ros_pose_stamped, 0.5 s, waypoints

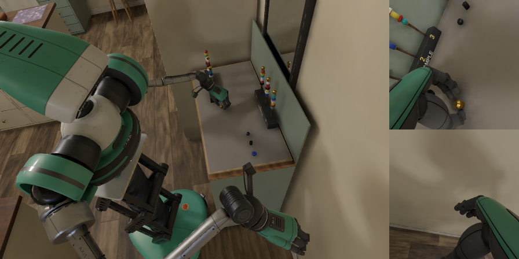R 578 -173 1158, 0 0 -100, 100 0 0, 96, tips 15 -12 123, 21 106 124, 4 106 125, -13 107 122, -28 104 102. L 291 556 833, 5 16 -99, -94 33 0, 29, tips 15 -25 124, 24 -69 126, 6 -68 125, -10 -41 66, -21 -39 60. Base. Camera 505 -377 1865, -25 57 -78, 96 22 -14
right_pose: {position: {x: 0.5781, y: -0.1729, z: 1.1583}, orientation: {x: -0.707, y: -0.707, z: 0.000, w: 0.000}}
right_gripper: {position: 0.0960}
right_thumb: {thumb_x: 0.0150, thumb_y: -0.0120, thumb_z: 0.1231}
right_index: {index_x: 0.0211, index_y: 0.1056, index_z: 0.1242}
right_middle: {middle_x: 0.0040, middle_y: 0.1063, middle_z: 0.1253}
right_ring: {ring_x: -0.0125, ring_y: 0.1067, ring_z: 0.1216}
right_little: {little_x: -0.0282, little_y: 0.1044, little_z: 0.1022}
left_pose: {position: {x: 0.2915, y: 0.5565, z: 0.8333}, orientation: {x: -0.575, y: 0.814, z: 0.049, w: 0.067}}
left_gripper: {position: 0.0290}
left_thumb: {thumb_x: 0.0152, thumb_y: -0.0246, thumb_z: 0.1243}
left_index: {index_x: 0.0240, index_y: -0.0689, index_z: 0.1255}
left_middle: {middle_x: 0.0060, middle_y: -0.0684, middle_z: 0.1254}
left_ring: {ring_x: -0.0097, ring_y: -0.0406, ring_z: 0.0658}
left_little: {little_x: -0.0212, little_y: -0.0393, little_z: 0.0596}
base: {forward: 0.0000, left: 0.0000, turn_left: 0.000}

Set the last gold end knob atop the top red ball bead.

right_pose: {position: {x: 0.5784, y: -0.1727, z: 1.1584}, orientation: {x: -0.707, y: -0.707, z: 0.001, w: -0.002}}
left_pose: {position: {x: 0.2917, y: 0.5565, z: 0.8314}, orientation: {x: -0.579, y: 0.811, z: 0.047, w: 0.072}}
left_gripper: {position: 0.0188}
left_thumb: {thumb_x: 0.0152, thumb_y: -0.0296, thumb_z: 0.1243}
left_index: {index_x: 0.0240, index_y: -0.0629, index_z: 0.1255}
left_middle: {middle_x: 0.0060, middle_y: -0.0634, middle_z: 0.1254}
left_ring: {ring_x: -0.0098, ring_y: -0.0405, ring_z: 0.0648}
left_little: {little_x: -0.0205, little_y: -0.0382, little_z: 0.0582}
base: {forward: -0.0001, left: 0.0004, turn_left: 0.000}
